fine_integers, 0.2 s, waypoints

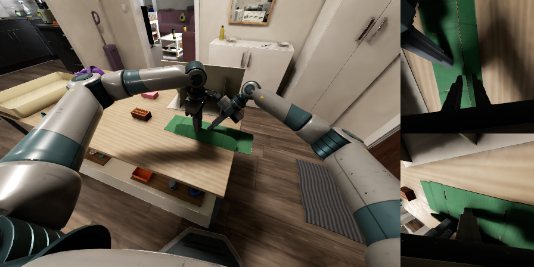R 633 59 18, -19 62 -76, -34 -77 -54, 0. L 594 114 49, 5 -1 -100, -98 18 -5, 24. Base. Camera 131 15 495, 68 13 -72, 19 -98 0
63349,5902,1849,-24527,3549,3936,0,59370,11416,4903,-19953,23865,-633,2400,0,0,0

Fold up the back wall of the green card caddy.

63342,5901,515,-24711,3614,3944,0,59325,11787,5163,-19927,23836,-664,2368,-5,11,0
